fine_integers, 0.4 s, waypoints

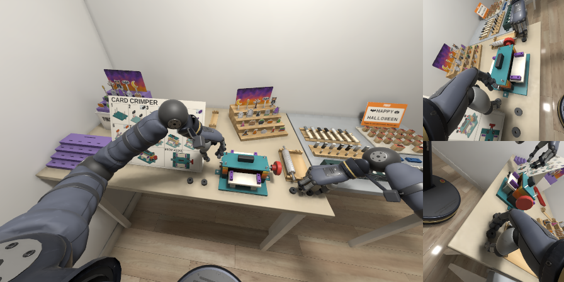R 490 -282 15, 2 2 -100, -11 99 1, 36, tips 15 22 124, 24 73 125, 6 72 125, -10 40 66, -22 39 60. L 462 100 141, -2 -1 -100, -70 71 1, 27, tips 15 -27 124, 24 -68 125, 6 -69 125, -10 -40 66, -21 -40 59. Base. Camera 131 21 522, 72 18 -67, 25 -97 0
48989,-28228,1510,-1695,31125,244,3580,1525,2165,12434,2387,7264,12539,638,7226,12550,-1005,4011,6574,-2157,3870,5955,46239,10029,14072,11806,-28827,69,2653,1524,-2714,12354,2374,-6808,12496,644,-6926,12457,-1004,-4036,6551,-2122,-3952,5892,0,0,0

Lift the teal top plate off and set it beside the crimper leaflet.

49001,-28189,1390,-1812,31229,179,3553,1522,2161,12532,2386,7321,12538,635,7246,12555,-1008,4017,6532,-2102,3914,5937,49925,758,14133,21015,-23269,9,3145,1548,-2296,12416,2359,-7045,12534,631,-6978,12544,-1006,-4037,6678,-2086,-3956,5907,-8,0,-2
